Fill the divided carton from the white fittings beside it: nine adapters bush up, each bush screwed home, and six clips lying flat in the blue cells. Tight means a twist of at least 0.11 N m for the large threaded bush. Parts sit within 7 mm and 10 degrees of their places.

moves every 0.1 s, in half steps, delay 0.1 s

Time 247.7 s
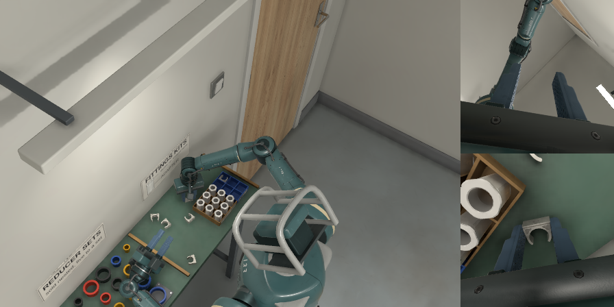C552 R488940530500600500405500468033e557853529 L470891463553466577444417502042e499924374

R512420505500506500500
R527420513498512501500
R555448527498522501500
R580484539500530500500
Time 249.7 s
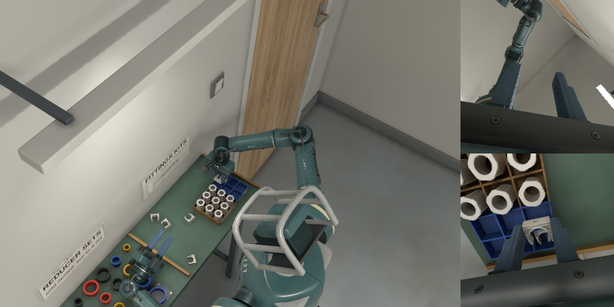C552 R518928545500600500417500556033e587846535 L470891463553466577444417502042e499924374

R500544500
R500530500500500500500
R500514500502500499510
R500504500500500500507
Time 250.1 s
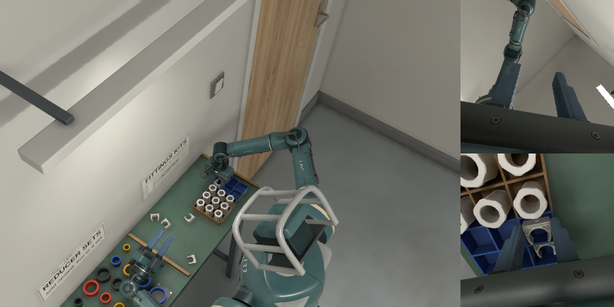C552 R517936545500600500417500557033e585849535 L470891463553466577444417502042e499924374

hold
R500498500
R500498500
hold
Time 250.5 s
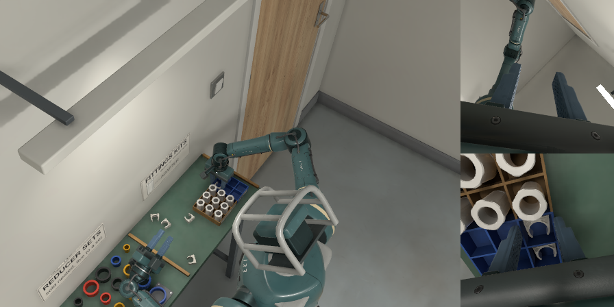C552 R517936545500600500417500556043e585849535 L470891463553466577444417502042e499924374

hold
hold
hold
R500474500
R495448496500498500503
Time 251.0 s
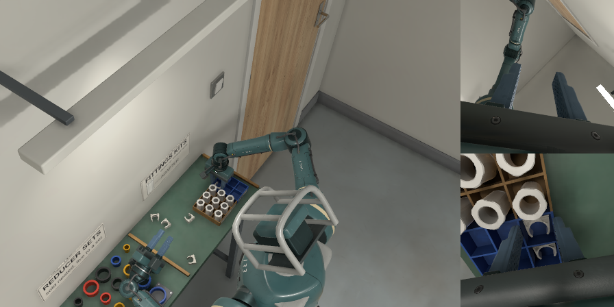C552 R518935545500600500417500556040e586848535 L470891463553466577444417502042e499924374

R479448473500490500500
R463462447500478500500
R450482431502470499500
R445498422501468497500
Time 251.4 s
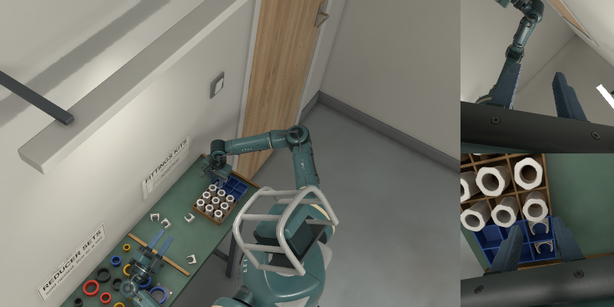C552 R512925537500600501412499547040e581845535 L470891463553466577444417502042e499924374

R444504419499468498500e432494491
R443504422498468501500e437494488
R443504422498466501500e433498484 Le505500504
R445504422500466500500
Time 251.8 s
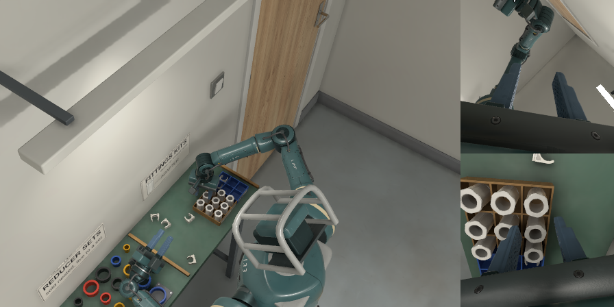C552 R500926520500600500403500523043e567844532 L470891463553466577444417502042e499924375

R451504433500472500500
R463504447500470500500
R478500471500442500500
R493500490498410501500
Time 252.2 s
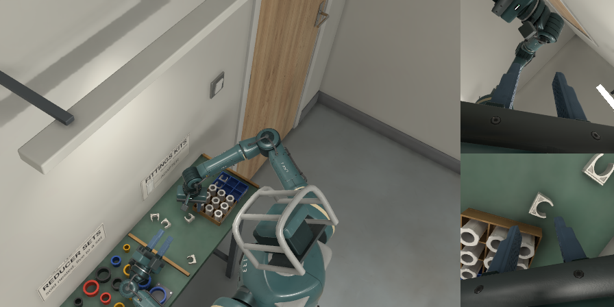C552 R490927506501600501400501497043e556845529 L470891463553466577444417502042e499923375

R500502500498394501500
R503500501500398500500e500498500
R500500500500436500500
R500500500500478500500
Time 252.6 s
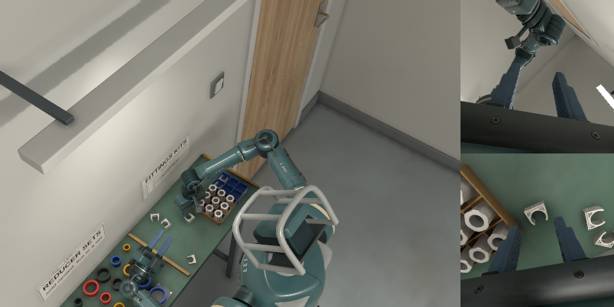C552 R490927506500600500427500431043e557845529 L470891463553466577444417502042e499923375

hold
hold
R501514502
R503528501
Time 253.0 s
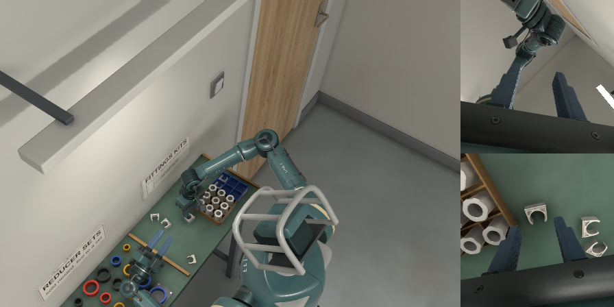C552 R490927506500600500430500428043e557846529 L470891463553466577444417502042e499923375

R503542501
R502548499
R502546499
R500534500
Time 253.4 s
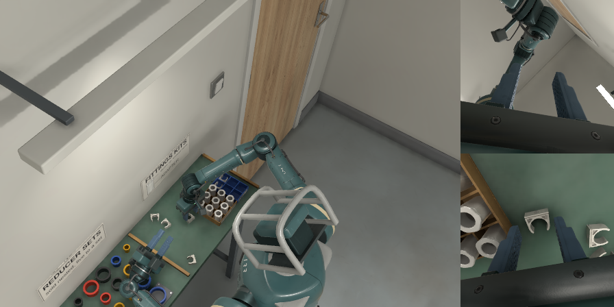C552 R490936506500600500430500429043e555851529 L470891463553466577444417502042e499923375

R500520500
R500510500500500500486
R500506500
hold
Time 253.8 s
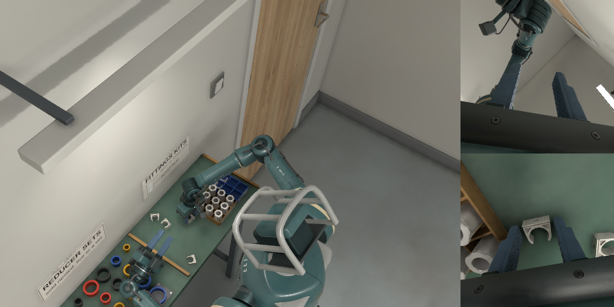C552 R490940506500600500430500429034e555853528 L470891463553466577444417502042e499923375

hold
hold
R500470500
R502438504
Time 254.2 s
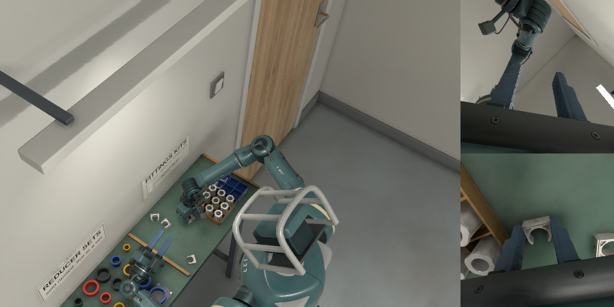C552 R491938506500600500430500429033e555851528 L470891463553466577444417502042e499923375

R514416513500506500500
R531418524498514501500
R552450547498524501500e568470521
R571486566499534498500e579488521
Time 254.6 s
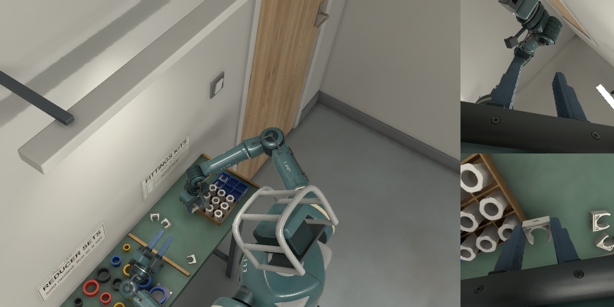C552 R497923512499600500423499436033e566843532 L470891463553466577444417502042e499923375

R581504572499536498500e589500519
R582508574500538500500e591502513
R581508572500538500500
R579506572500536500500
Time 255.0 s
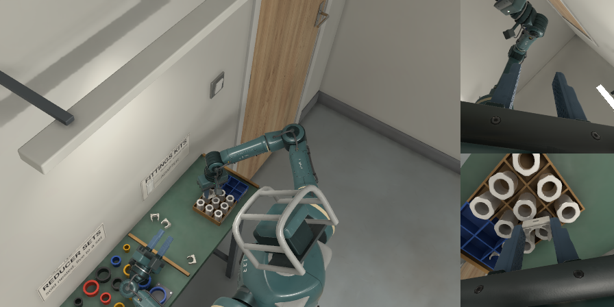C552 R515924528499600500408499461033e586844535 L470891463553466577444417502042e499924375

R569508563501532497500
R557506552501534497500
R533504528500560500500
R510502511500590500500
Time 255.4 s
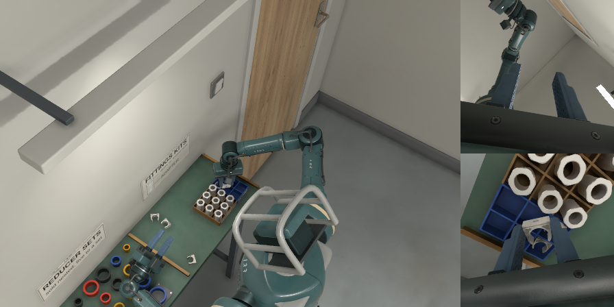C552 R527925539500600499400500493033e598846535 L470891463553466577444417502042e499924375

R500500500502602499500e496494500
R497500499502596499500
R497498499500562500500
R500500500
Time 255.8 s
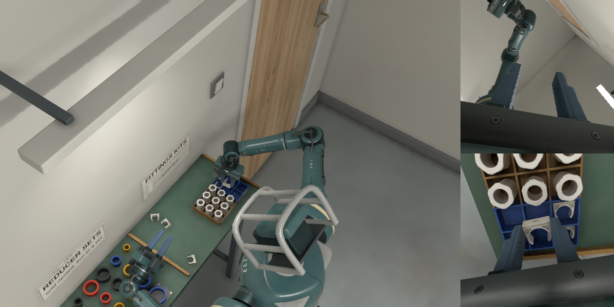C552 R527925539500600500416500555033e598845535 L470891463553466577444417502042e499923375

hold
R500500500500500500500
hold
R500502500
R500518500502502499500
R499534498502504499500
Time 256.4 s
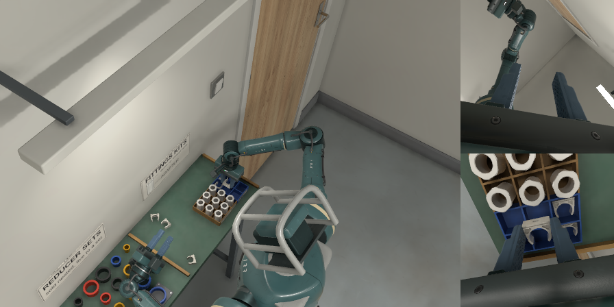C552 R527926539500600500418500557033e597846535 L470891463553466577444417502042e499923375

R499544498
R500546500
R498532501501500502500
R498514501501500502510
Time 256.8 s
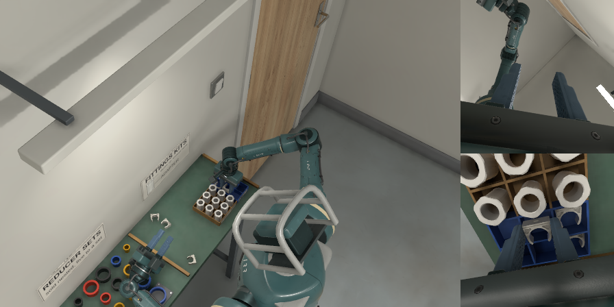C552 R526935539500600501418500558033e595849535 L470891463553466577444417502042e499923375

R500502500500500500507
hold
hold
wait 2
R500478500 L488500481500500500503
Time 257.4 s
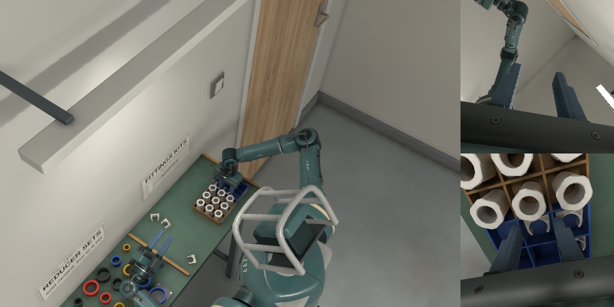C552 R526936539500600501418500558040e595849535 L470891463553466577444417502042e499923375

R500456500 L473500462
R499448498 L463500447
R499454498500492500503 L459500440
R500472500500456500500e504484498 L462500445
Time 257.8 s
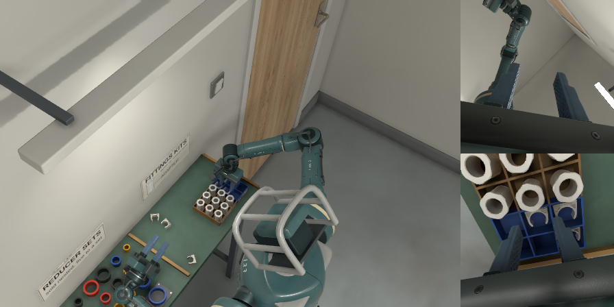C552 R526927539500600501418500557040e598846535 L464891454553466577444417502045e496923369

R500490500499418498500 L470500457
R500498500499400498500 L483500477
R500502500499396498500
R500502500500394500500
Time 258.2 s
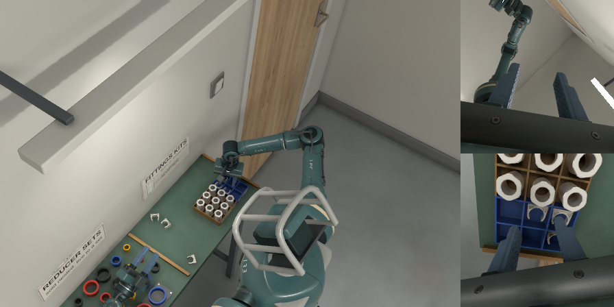C552 R526924539500600501400500500043e597845535 L459891446553466577444417502045e493923366

R500500500500394500500
R500500500499394498500e500494500
R500500500499396498500
R500500500500394500500
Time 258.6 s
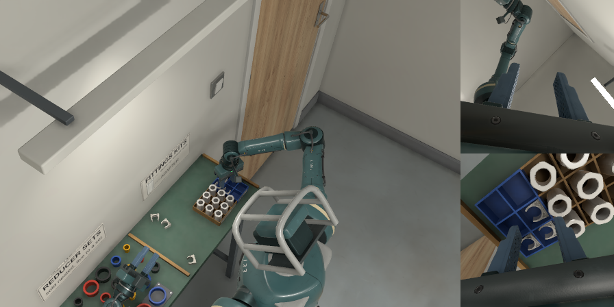C552 R526924539500600500430501428043e597845535 L459891447553466577444417502045e493922366

R500500500500394500500
R500500500499396498500
R500500500499394498500e496494500
R500500500499396498500
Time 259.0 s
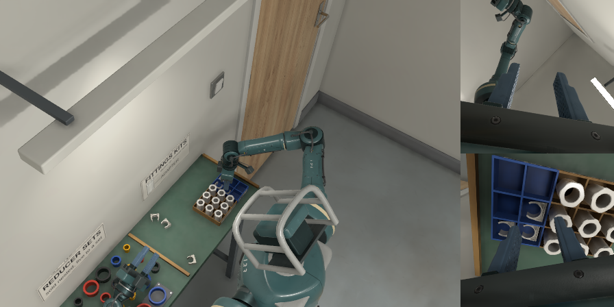C552 R526924539500600500503500400043e597845535 L459891447553466577444417502045e494922366

R500500500500396500500
R500502500500394500500
R495500498499400498500
R471500488507432496500e465490503
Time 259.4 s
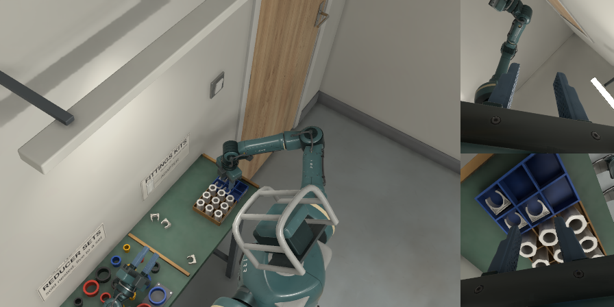C552 R526925539500600501573500432043e597846535 L459891447553466577444417502045e494922366

R442502476515462494500
R417502467521474493500
R403504461524476494500
R400504460527474495500
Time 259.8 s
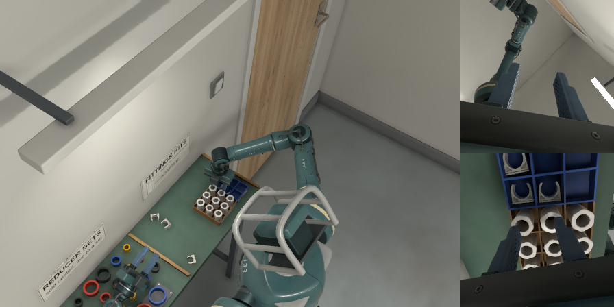C552 R512925533503599513591503458043e577843534 L459891447553466577444417502045e493923366

R399504458527474495500
R399502458525474496500
R399502458524472494500
R398500457526472493500
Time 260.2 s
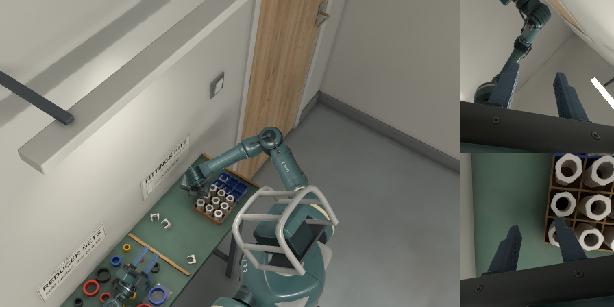C552 R490926524502594533597505478043e551844526 L459891447553466577444417502045e493923366

R399502458527472495500e398504432
R399502458527472495500
R399500458525474496500
R410500462522476495500
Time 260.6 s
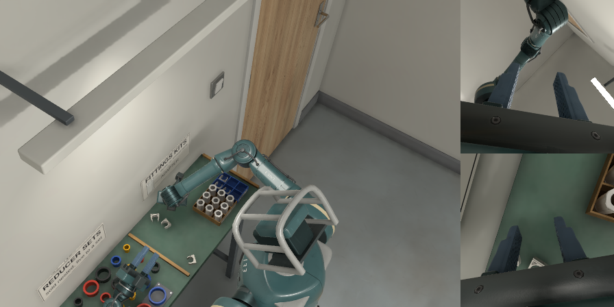C552 R468926515498586551600503499043e529846509 L459891447553466577444417502045e494922366

R428500470519480497500
R459500483511488499500
R486500496
hold
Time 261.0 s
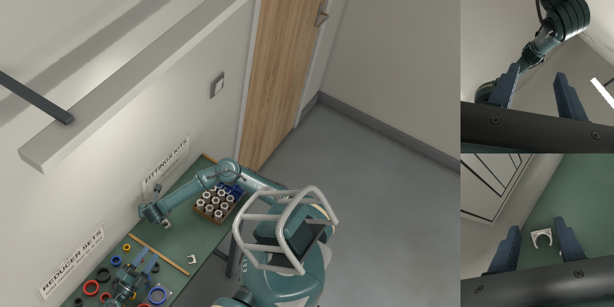C552 R455926509494580560599500511043e522849500 L459891447553466577444417502045e494922366

hold
R501516502
R502530504
R502544504
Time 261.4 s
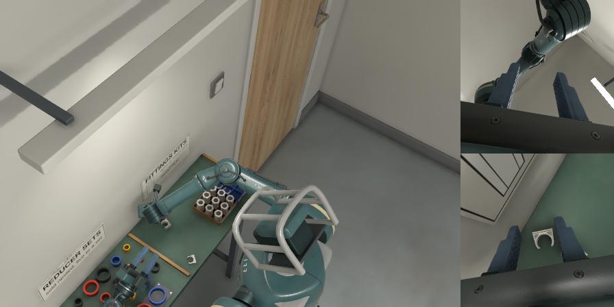C552 R455929510493580560599500511043e522852499 L459891447553466577444417502045e494922366

R502548504
R501544502
R500534500
R500518500
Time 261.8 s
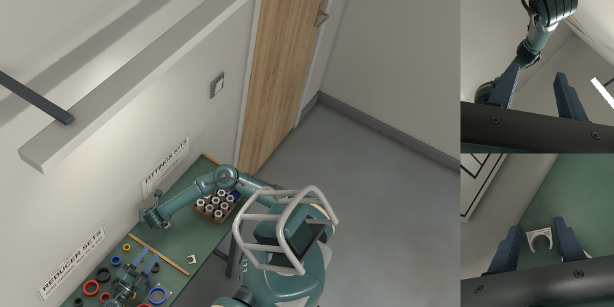C552 R455938510493580560599500511043e521858498 L459891447553466577444417502045e494922366

R500510500500498500486
R500504500
hold
hold
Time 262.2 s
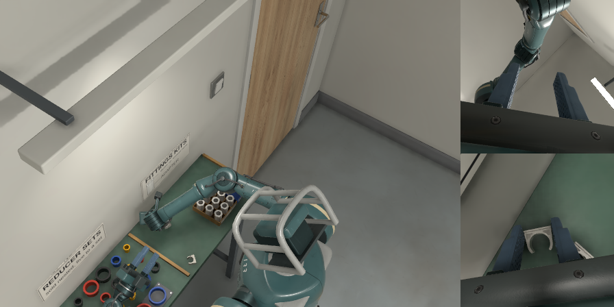C552 R455940510493580560599500512034e521858497 L459891447553466577444417502045e494922366

hold
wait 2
R500470500
R502438499
R514420501494502501500
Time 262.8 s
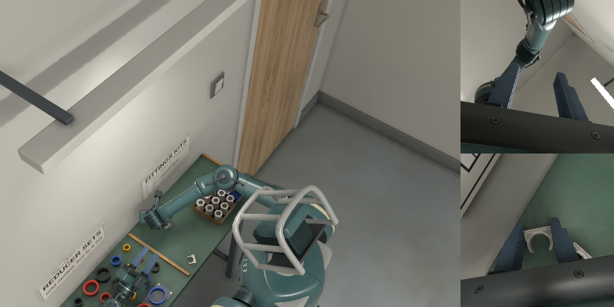C552 R455934510493580560599500512033e522854499 L459891447553466577444417502045e494922366

R531420508486502503500
R554444517476504506500 L500500500
R572474521468506508500
R579498521465506507500
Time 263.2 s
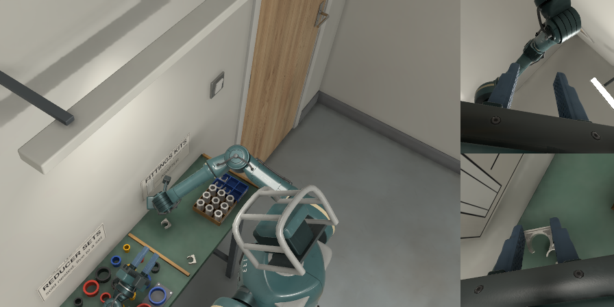C552 R466921513490588546599506509033e535842515 L459891446553466577444417502045e494922366

R579506521463504508500
R582510522464504510500
R582508522466506509500
R579508521465504507500
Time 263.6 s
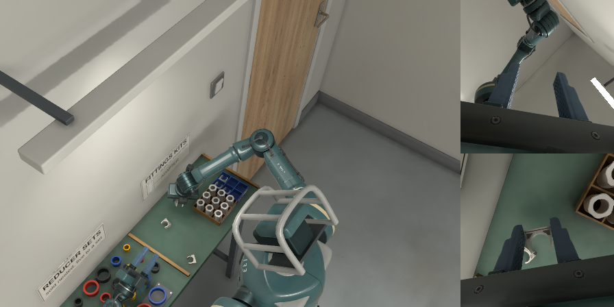C552 R484923518485596522599515503033e558843530 L459891447553466577444417502045e494922366

R579508521463504508500
R579506521463504508500
R581506521465504507500e609512515
R578506520465506507500
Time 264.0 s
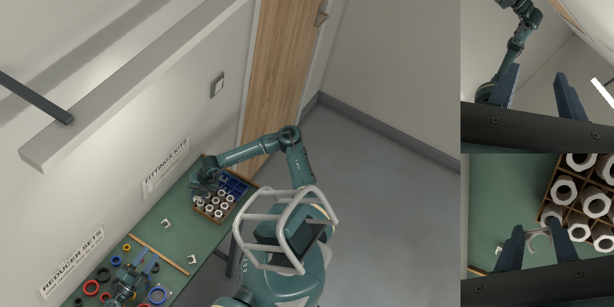C552 R501924522479598496598521495033e583846535 L459891447553466577444417502045e494922366

R578504520463506508500
R579504521463504508500
R579504521466504509500
R579502521466504509500
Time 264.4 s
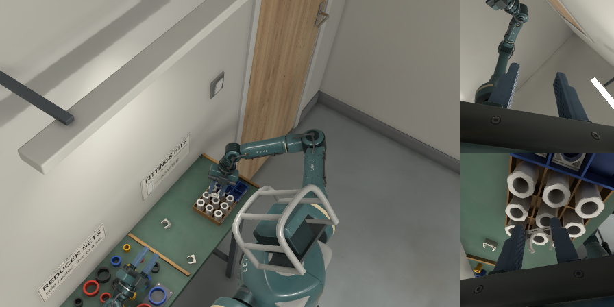C552 R519925527472592471596524485033e605850534 L459891447553466577444417502045e494922366

R577500521466504509500
R568500518470504507500
R556500516471508502500
R530500509470536482500
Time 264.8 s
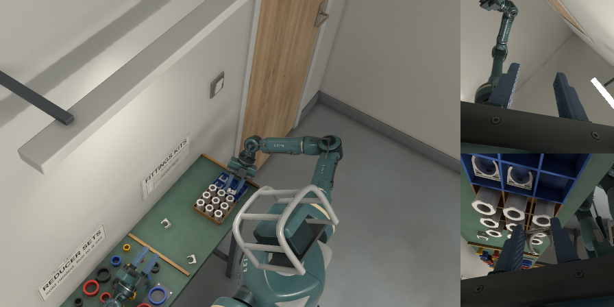C552 R533924531466581452594524474033e616852530 L459891447553466577444417502045e494922366

R508502503468566460500
R501502497466580448500
R499500498466584448500
R500500500466584448500
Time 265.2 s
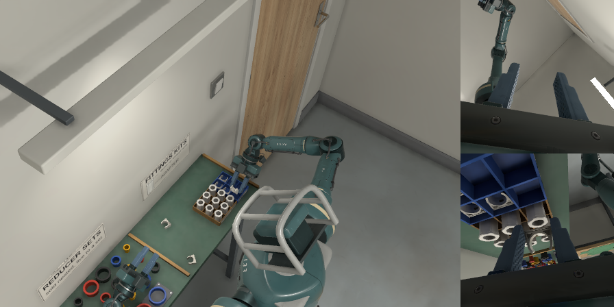C552 R535925532466580451566483427033e617852530 L459891447553466577444417502045e494922366

R500500500464584449500
R500500500464582449500
R500500500466582448500e496492502 Le500502500
R499500498466584448500
